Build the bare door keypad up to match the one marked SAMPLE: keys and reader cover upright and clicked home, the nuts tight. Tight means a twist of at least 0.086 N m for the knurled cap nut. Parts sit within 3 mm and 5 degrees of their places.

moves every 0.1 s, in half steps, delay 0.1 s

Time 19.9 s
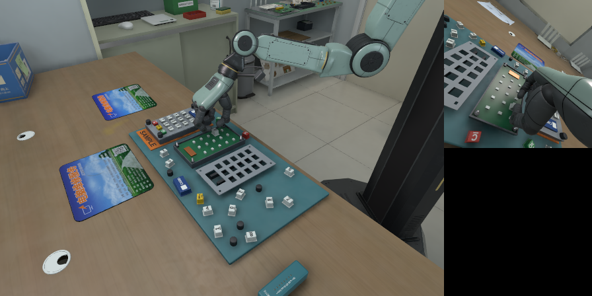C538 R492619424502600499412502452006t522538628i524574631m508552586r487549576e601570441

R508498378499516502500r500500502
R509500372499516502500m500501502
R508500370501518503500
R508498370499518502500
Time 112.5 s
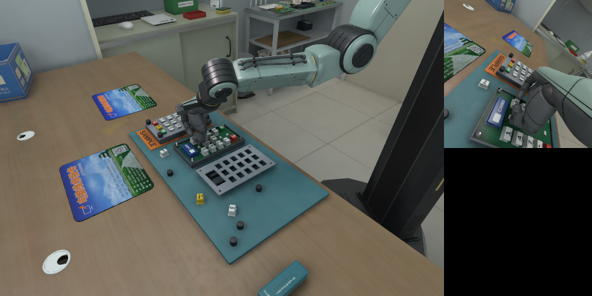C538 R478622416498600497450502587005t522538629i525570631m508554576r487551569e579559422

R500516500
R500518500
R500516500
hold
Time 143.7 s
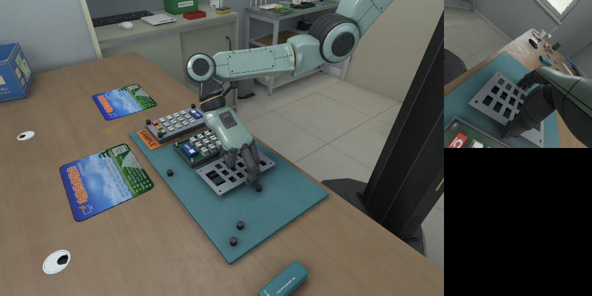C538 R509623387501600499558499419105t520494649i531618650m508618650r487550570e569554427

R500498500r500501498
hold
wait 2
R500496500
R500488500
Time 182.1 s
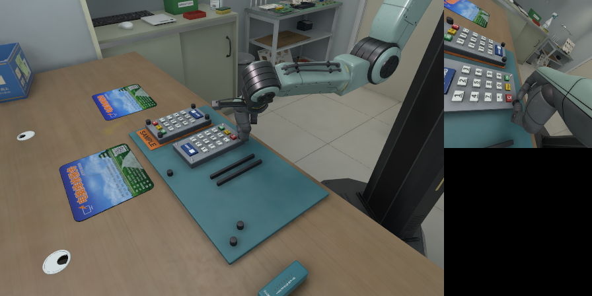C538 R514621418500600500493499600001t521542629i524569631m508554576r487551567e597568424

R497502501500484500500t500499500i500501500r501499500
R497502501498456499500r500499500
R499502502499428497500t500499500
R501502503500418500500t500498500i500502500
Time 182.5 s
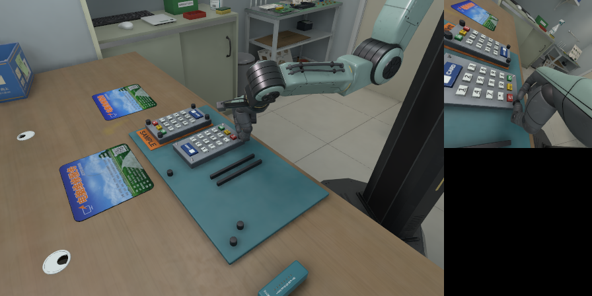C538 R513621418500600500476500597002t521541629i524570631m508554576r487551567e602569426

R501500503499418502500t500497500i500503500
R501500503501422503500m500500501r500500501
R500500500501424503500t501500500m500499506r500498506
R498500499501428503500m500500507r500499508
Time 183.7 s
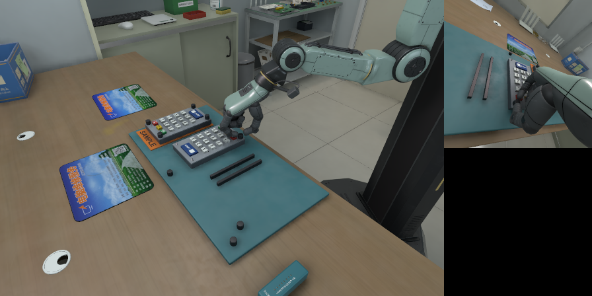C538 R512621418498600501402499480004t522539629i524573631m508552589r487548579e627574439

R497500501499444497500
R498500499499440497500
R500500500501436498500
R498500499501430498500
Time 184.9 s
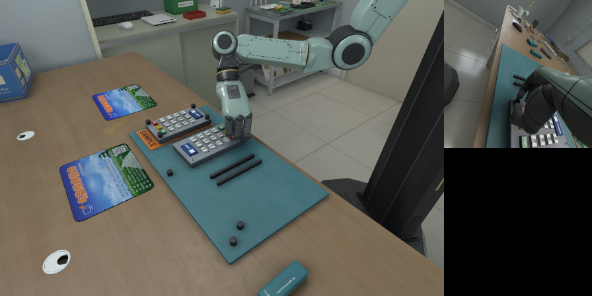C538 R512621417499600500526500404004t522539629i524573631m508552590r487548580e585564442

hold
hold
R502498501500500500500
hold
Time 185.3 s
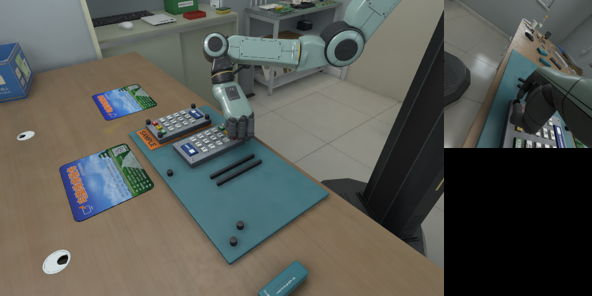C538 R512621417500600501540501408004t522539629i524573631m508552590r487548580e581562441

Rt500502500i500498500
R500500500500504500500t500505500i500495500
R500500500500514500500i500495500
R499500502500544500500t500504500i500497500
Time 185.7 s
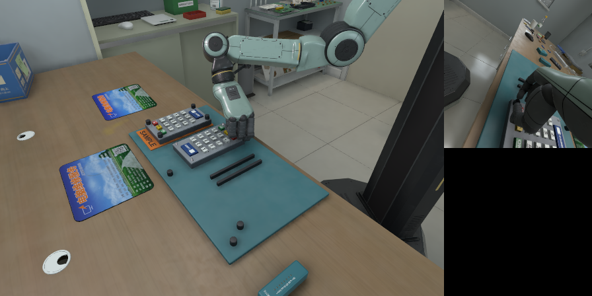C538 R512621417500600500539500408001t522541629i524571631m508552590r487548580e581562441

R499502502500574500500t501500499i501498498
R501502503500588500500t501502498i501496497m500500497r500500498
R501502503499590502500m500499496r500500496
R501502503499586502500t501504498i501495498
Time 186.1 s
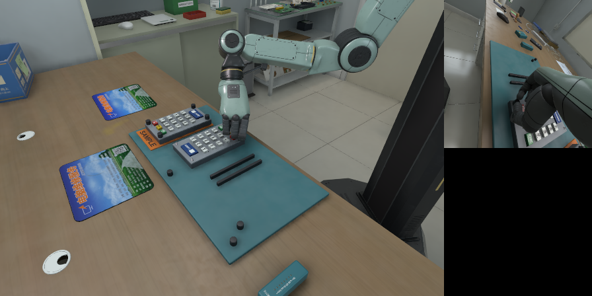C538 R512621417501600501492501400000t522542629i525570631m508552589r487548579e594568442

R501502503499582502500m500500496r500500496
R502502501501578503500t501505498i501494498m500500496r500500497
R502502501501572503500t501506498m500500496r500500497
R502502501499568502500t501507497m500500496r500501497
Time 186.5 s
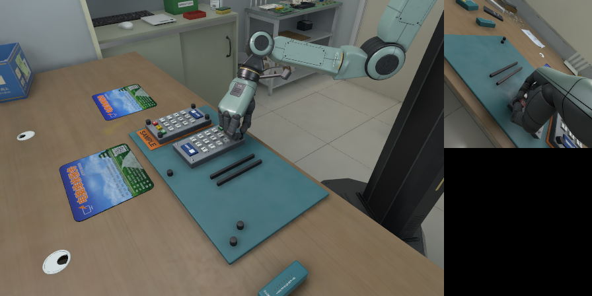C538 R512621418501600500434501425000t522542629i525569631m508552584r487549574e613573440

R502502501499564502500
R502502501500560504500i501494497m500500497r500501497
R502502501500556504500m500501497r500501497
R502502501501552503500
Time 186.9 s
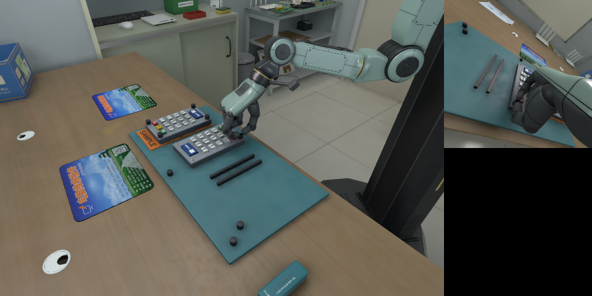C538 R512621418499600499406499465000t522542629i525569631m508552579r487550571e624574439

R502502501502550501500
R500502500500552500500m500501498r499502499
R500502500500554500500
R501502498500554500500
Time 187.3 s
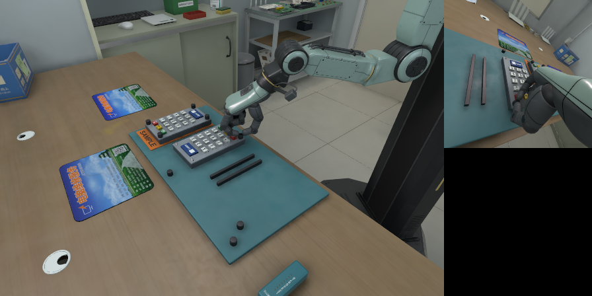C538 R512621418498600500400498505001t522542629i525569631m508553577r487551568e627574439

R501502498501558498500
R501502498499564497500
R501502498499568497500
R501502498499572497500
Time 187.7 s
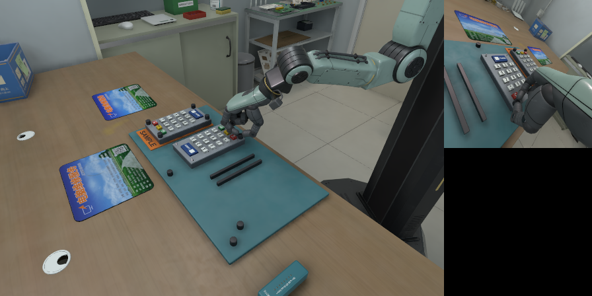C538 R513621418499600500412499548001t522542629i525569631m508554575r486552568e622574437

R501502498499576497500
R501502498501580498500
R499502497502582497500
R499502497500570496500
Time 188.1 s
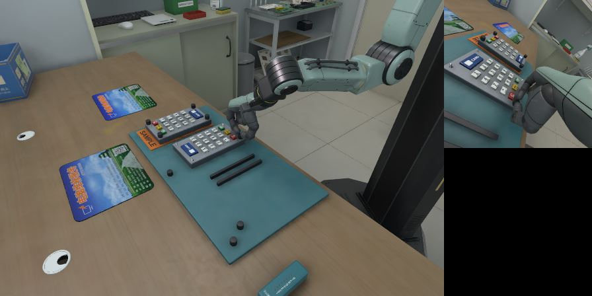C538 R513621418498600500453499588001t522542629i525569631m508554575r486552568e609572430

R498502499499554497500
R500502500499530497500
R500502500499510497500
hold
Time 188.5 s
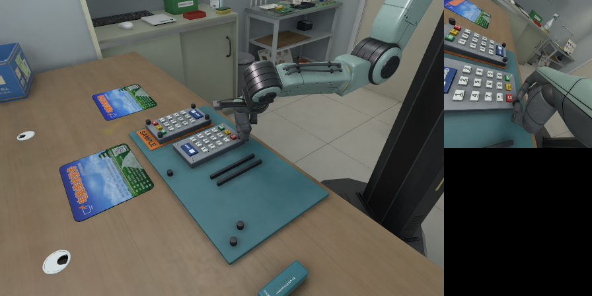C538 R514621418499600500492500600001t521542629i525569631m508554575r486552568e598568425

hold
R500502500500494500500t501504498i500497499
R500502500500484500500t499500500i500499500
R499502502500456500500t500499500i500501500
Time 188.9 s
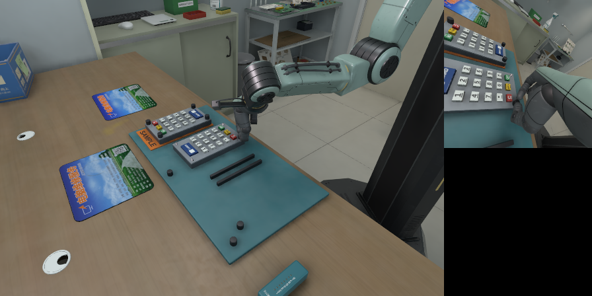C538 R514621418500600500492500600001t522542629i525569631m508554575r486552568e598568425

R499502502501430498500
R499502502500420500500t500498500i500502500
R499500502500420500500t500498500i500502500
R499500502500422500500t500497500i500502500
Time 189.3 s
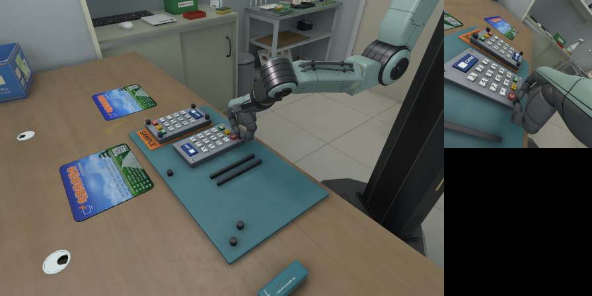C538 R513621418500600500449500586003t521540629i525570631m508554575r486552568e610572430

R500500500499424502500t500499500i499502500m500499504r500498503
R500500500500430504500t501500500m500499507r501497507
R500500500500434504500t501501500m500500507r501497508
R500500500500440504500m500500507r500499507
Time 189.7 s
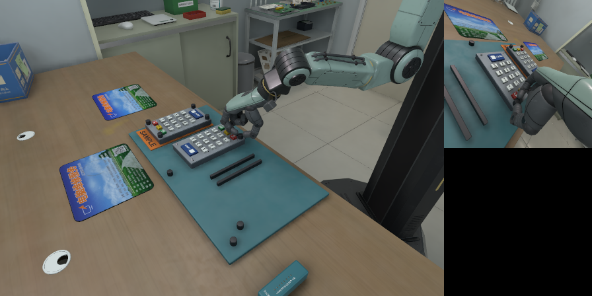C538 R513621418500600501411500545005t522538629i524573631m508553579r486550571e622574437

R499500502499444502500m500500507r500499505
R497498501499446502500m500499505
R497498501499448502500m499500503r500500502
R500500500499450502500
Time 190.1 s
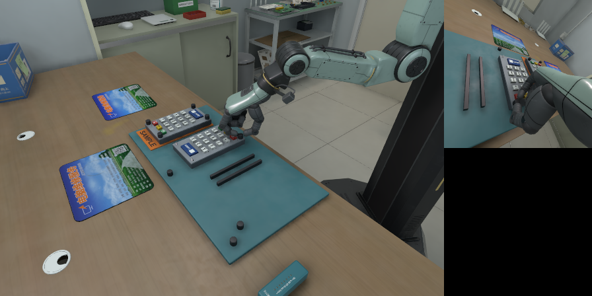C538 R512621418499600501400499503004t522539629i524573631m508552588r487548579e627574439

R498500499498450499500m500500501
R498500499499450497500m500500501
R497500501499446497500
R498500499501442498500
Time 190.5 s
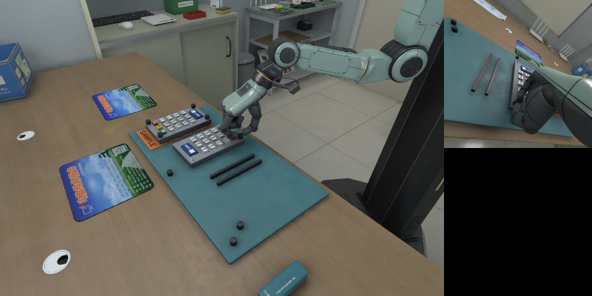C538 R512621418499600500407499464004t522539629i524573631m508552589r486549580e625574439

R498500499501438498500
R498500499499434497500
R498498499498430499500
R498500499500424500500
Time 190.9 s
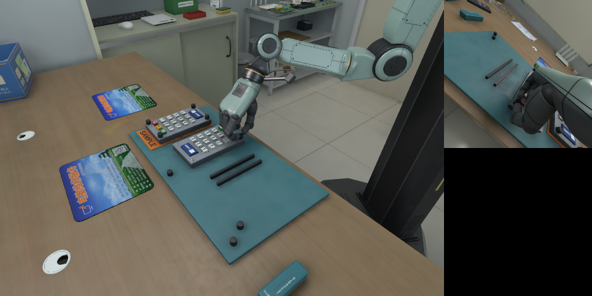C538 R512621418500600501433500425004t522539629i524573631m508552589r486549580e614573440

R498500499501420498500
R499500497500418496500
R499498497499416497500
R501498498501428498500
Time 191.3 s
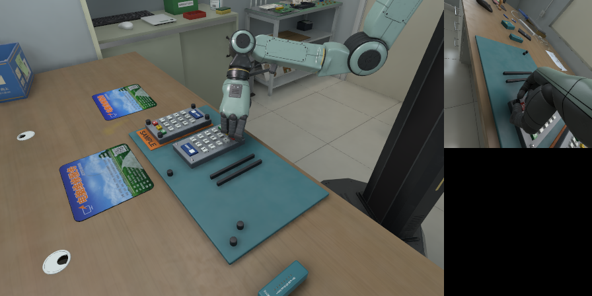C538 R512621417499600500488500401004t522539629i524573631m508552589r486549580e596569442

R501498498501444498500
R501500498501470498500
R500500500501490498500
hold
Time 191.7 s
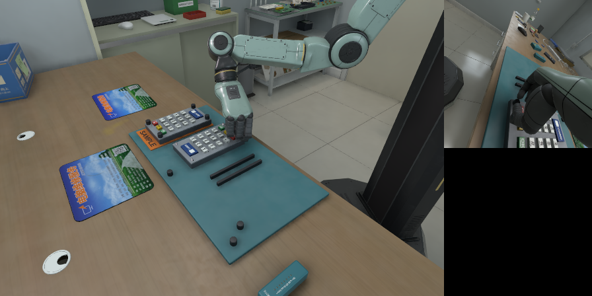C538 R512621417499600500529500404004t522539629i524573631m508552589r486549580e584564441

hold
R500500500501506498500t500502500i500498500
R500500500501514498500t500505500i501495500
R500500500500542500500i501495500
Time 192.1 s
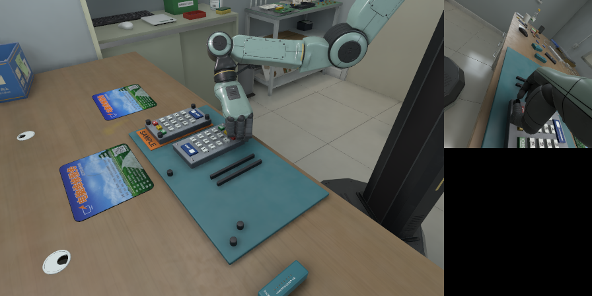C538 R512621417500600500529500404004t522539629i524573631m508552589r486549580e584564441

R499500502500572500500t500504500i500497500
R502500504500586500500t500502499i500497498
R503502502499586502500t501502498i500496498m500500498r500500498
R502502501501582503500t501503498i501495498m500500497r500500497
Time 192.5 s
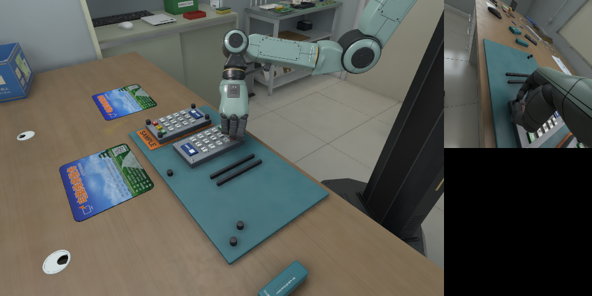C538 R512621417501600501482501402000t522542629i524570631m508552589r486549580e597569442

R501502503502580501500t502505498i501495498m500500497r500500497
R501502503499574502500i501495498m500500497r500500497
R502502501499568502500t502506497i501494497m500500497r500501497
R502502501501564503500t501507497m500500497
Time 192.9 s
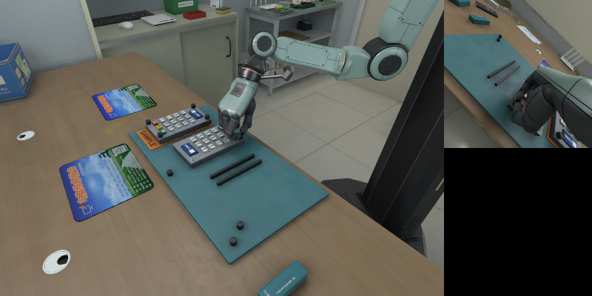C538 R512621418501600500430501429000t522542629i524569631m508552586r486549576e614573440

R502502501500560504500t501508496m500500497r500501498
R503502499500556504500
R503502499501554503500t502509496i502493497m500500498r500500498
R502502501502552501500t502510496i501492496
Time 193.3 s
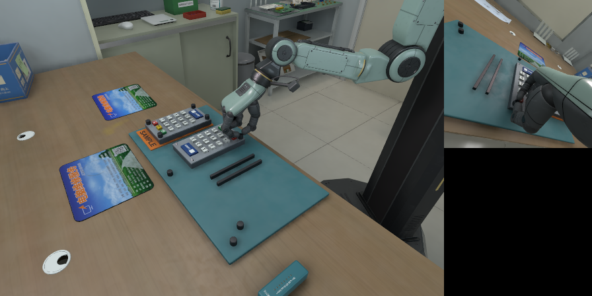C538 R512621418499600499405499468000t521542629i524569631m508552582r486550573e625574439

R502502501500550500500
R501502498500550500500t502511495i501491495m500501499r500500499
R501502498502552501500
R501502498502554501500t503512494i502489495m500501498r500501498
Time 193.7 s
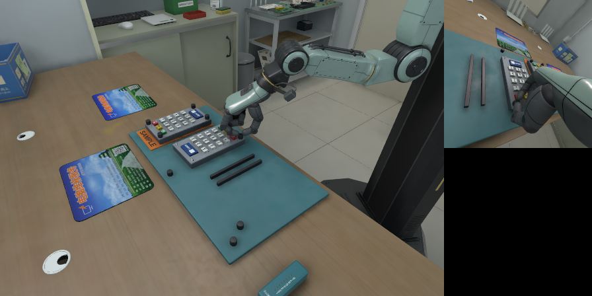C538 R513621418499600500400499507000t521542629i524569631m508553581r486550572e627574439

R500502500501558498500
R500502500499562497500t503513493i502488494m500500498
R501504498499568497500
R501504498499572497500t503514492i503488493r500500499
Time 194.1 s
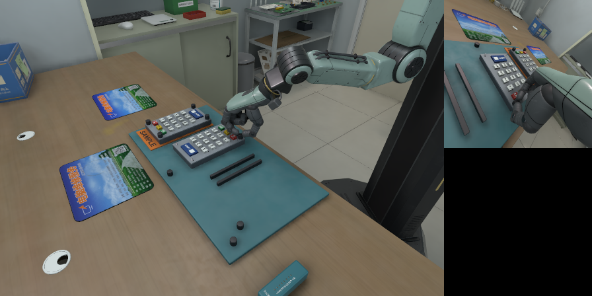C538 R513621418499600500413499549000t522542629i524569631m508554579r486551570e622574437

R501504498499576497500
R499504497501580498500t503516491i503487492m500500498r500501498
R498502496501580498500
R498502496501568498500
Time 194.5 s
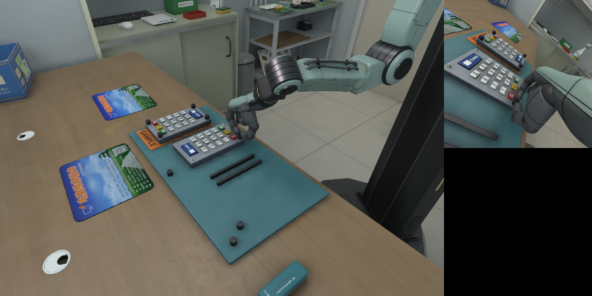C538 R514621418499600500454500589000t521542629i527569631m508554578r486551569e609572430

R497502498499552497500
R498502499499530497500
hold
hold
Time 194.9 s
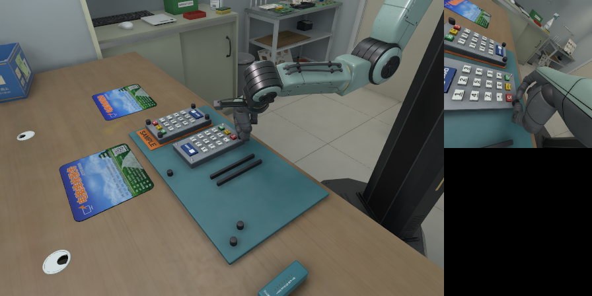C538 R514621418499600500493500600000t520542629i527569631m508553576r486552568e598568425

R497502501499494497500t504512494i500489494
R497502501499484497500t501504498i499496498
R497502501500458500500t500499500i500501500
R497502501500434500500
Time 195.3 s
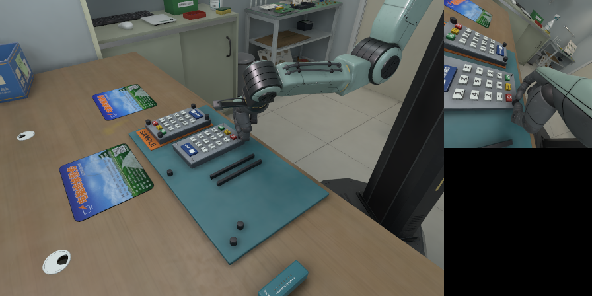C538 R514621418500600500488500599000t521542629i527569631m508553576r486552568e599568425

R497502501500424500500t500499500i501501500
R499502502500422500500t500498500i501502500
R501500503500424500500t500497500i500503500
R499500502501426503500
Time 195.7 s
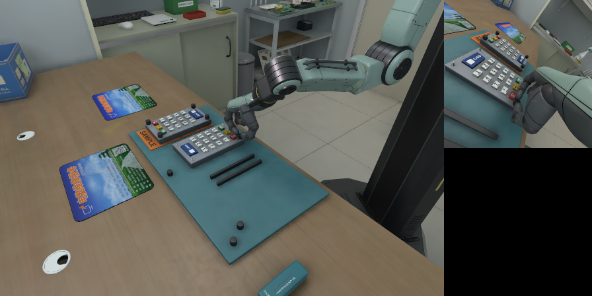C538 R513621418501600500439500579002t521541629i527570631m508553576r486552568e613572432

R499500502501432503500t500499500i498502500m500499505r500498505
R500500500501436503500t501501500i498501500m500498508r500499506
R500500500500440504500i498501500m500498509r500499506
R499500502499444502500t501501500i498500500m500500507r500499506
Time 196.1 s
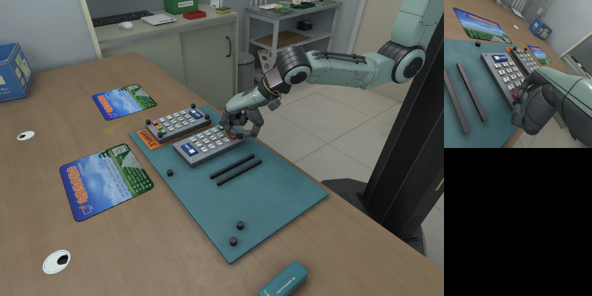C538 R513621418500600501407499538005t521539629i526573631m508552581r486550572e623574438

R499500502499448502500t501500500m500501505r500498505
R499502502499450502500r500499504
R500502500500452500500
R498500499500452500500m500500501r500500501
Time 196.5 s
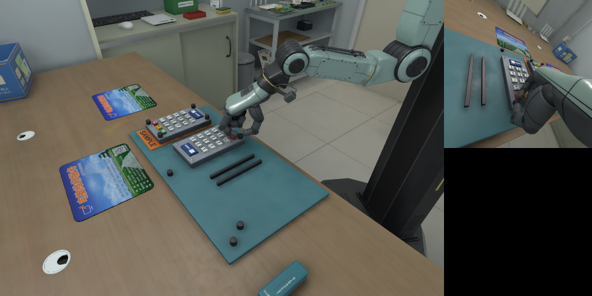C538 R512621418498600501400498498004t522539629i524573631m508552588r486548578e627574439

R497498501498452499500
R497500501499450497500
R498500499499446497500
R498500499499444497500
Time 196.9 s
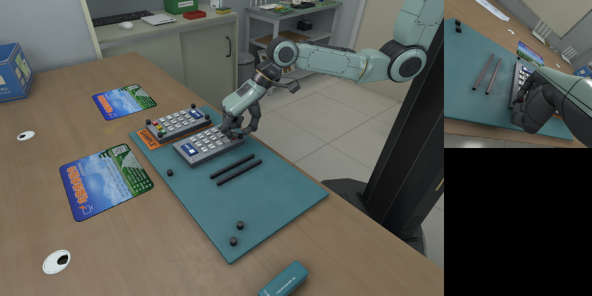C538 R512621418499600500408499461004t522539629i524573631m508552589r486549579e624574439

R500500500501440498500
R500500500501436498500
R498500499499432497500
R498500499498428499500
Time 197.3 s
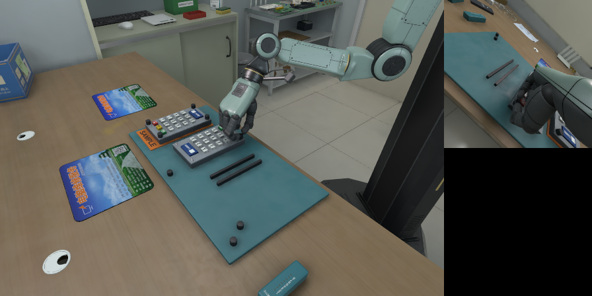C538 R512621418500600501435500424004t522539629i524573631m508552589r486549579e613573440

R498500499498422499500
R499500497501422498500
R499498497501432498500
R501500498500446496500
